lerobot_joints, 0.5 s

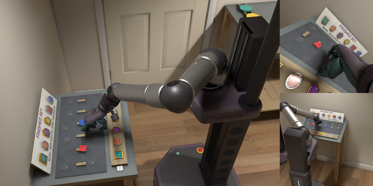R joints -50 75 -61 109 128 47 -86, 565 44 881, -1 0 -100, 100 8 -1, 19, tips 17 23 107, 17 71 108, 6 43 74, -10 41 65, -21 39 59. Torso joints 768. Base. Camera 486 878 1917, -10 -71 -70, -99 15 -1
{"j1.pos": -50.1, "j2.pos": 75.2, "j3.pos": -61.4, "j4.pos": 109.4, "j5.pos": 128.4, "j6.pos": 47.0, "j7.pos": -85.9, "grip.pos": 20, "thumb_x.pos": 17.2, "thumb_y.pos": 23.3, "thumb_z.pos": 106.7, "index_x.pos": 16.9, "index_y.pos": 71.0, "index_z.pos": 107.9, "middle_x.pos": 6.5, "middle_y.pos": 43.4, "middle_z.pos": 73.8, "ring_x.pos": -9.6, "ring_y.pos": 40.6, "ring_z.pos": 65.5, "little_x.pos": -21.4, "little_y.pos": 39.0, "little_z.pos": 59.5, "t1.pos": 767.6, "forward.pos": 0.0, "left.pos": 0.0, "turn_left.pos": 0.0}

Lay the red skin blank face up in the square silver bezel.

{"j1.pos": -50.7, "j2.pos": 72.0, "j3.pos": -53.6, "j4.pos": 95.2, "j5.pos": 108.1, "j6.pos": 23.2, "j7.pos": -52.9, "grip.pos": 20, "thumb_x.pos": 17.3, "thumb_y.pos": 23.3, "thumb_z.pos": 106.7, "index_x.pos": 16.6, "index_y.pos": 70.6, "index_z.pos": 108.0, "middle_x.pos": 6.5, "middle_y.pos": 43.4, "middle_z.pos": 73.1, "ring_x.pos": -9.7, "ring_y.pos": 40.1, "ring_z.pos": 65.8, "little_x.pos": -21.0, "little_y.pos": 39.1, "little_z.pos": 58.8, "t1.pos": 767.6, "forward.pos": -0.1, "left.pos": 0.1, "turn_left.pos": 0.0}
